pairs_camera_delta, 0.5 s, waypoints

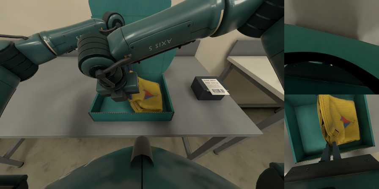R -55 8 371, 12 36 93, 99 -11 -9, 9. L -60 -117 496, 18 60 78, 98 -13 -12, 6. Base. Head 0 45. Camera 379, 0 -71 -71

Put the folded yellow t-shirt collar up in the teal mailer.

R: position x=-21 y=+21 z=+22 rotation rx=-0.5 ry=+0.7 rz=-0.6 grip=-1 | L: position x=-21 y=+21 z=+21 rotation rx=+0.0 ry=+0.9 rz=-1.0 grip=-2 | base forward=+0 left=+0 turn_left=+0.0
